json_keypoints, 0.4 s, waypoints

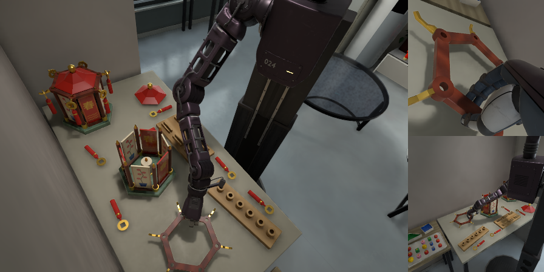R 482 -15 64, 0 -1 -100, 93 37 0, 14, tips 12 24 104, 20 50 105, 6 51 106, -9 35 47, -18 35 42. Base. Camera 764 79 910, -57 -24 -78, -53 84 12
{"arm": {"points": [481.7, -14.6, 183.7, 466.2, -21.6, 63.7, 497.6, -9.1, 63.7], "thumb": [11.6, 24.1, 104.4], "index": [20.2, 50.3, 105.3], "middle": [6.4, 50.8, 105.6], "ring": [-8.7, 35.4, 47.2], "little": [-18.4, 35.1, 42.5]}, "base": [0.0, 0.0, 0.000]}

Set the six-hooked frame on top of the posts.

{"arm": {"points": [453.8, 7.7, 323.5, 452.6, 5.3, 203.2, 468.3, 17.6, 204.4], "thumb": [14.6, 45.2, 97.4], "index": [17.7, 40.0, 101.3], "middle": [5.0, 39.7, 99.9], "ring": [-8.9, 35.5, 47.1], "little": [-18.1, 35.1, 42.3]}, "base": [-0.1, 0.1, 0.000]}
